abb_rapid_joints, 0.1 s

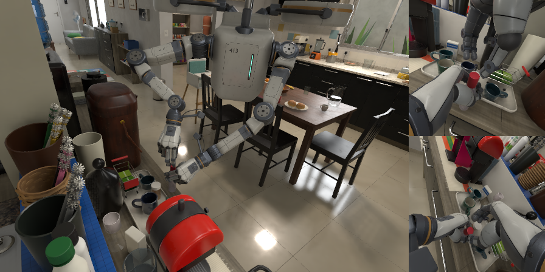R joints 58 66 -99 121 17 -55 84, 390 -207 166, -1 0 -100, 100 0 -1, 38, tips 15 20 124, 24 74 125, 6 73 125, -10 40 66, -21 39 60. L joints 38 -9 -106 41 101 21 23, 384 -236 74, -6 -82 -57, -98 15 -11, 0, tips 14 -40 123, 22 -46 123, 6 -49 122, -10 -43 55, -22 -42 51. Torso joints 847. Camera 1075 -9 694, -86 -10 -50, -16 99 7
T_ROB_R: MoveAbsJ [58.5,65.9,-99.0,121.1,16.7,-55.1,84.1], vmax, fine, tool0;
T_ROB_R: g_MoveTo 37.9;
T_ROB_R: Set_thumb [14.9,20.4,124.0];
T_ROB_R: Set_index [24.2,73.5,125.0];
T_ROB_R: Set_middle [6.3,72.9,125.1];
T_ROB_R: Set_ring [-9.6,39.9,66.1];
T_ROB_R: Set_little [-21.0,38.8,59.7];
T_ROB_L: MoveAbsJ [37.8,-8.5,-106.2,41.3,100.9,21.4,22.8], vmax, fine, tool0;
T_ROB_L: g_MoveTo 0.0;
T_ROB_L: Set_thumb [14.5,-39.5,123.1];
T_ROB_L: Set_index [22.3,-46.2,122.8];
T_ROB_L: Set_middle [5.7,-48.8,121.7];
T_ROB_L: Set_ring [-10.4,-43.3,55.3];
T_ROB_L: Set_little [-22.2,-42.4,50.7];
Set_torso [847.1];

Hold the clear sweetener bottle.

T_ROB_R: Set_thumb [14.8,20.5,124.0];
T_ROB_R: Set_index [24.1,73.6,125.0];
T_ROB_R: Set_middle [6.3,73.0,125.1];
T_ROB_R: Set_ring [-9.7,40.5,65.2];
T_ROB_R: Set_little [-20.8,38.8,59.6];
T_ROB_L: MoveAbsJ [38.9,-10.0,-111.0,39.0,101.8,23.1,27.1], vmax, fine, tool0;
T_ROB_L: Set_thumb [20.4,-57.3,116.3];
T_ROB_L: Set_index [18.6,-32.2,115.1];
T_ROB_L: Set_middle [5.3,-43.9,118.5];
T_ROB_L: Set_ring [-10.0,-42.4,55.8];
T_ROB_L: Set_little [-21.8,-42.4,50.9];
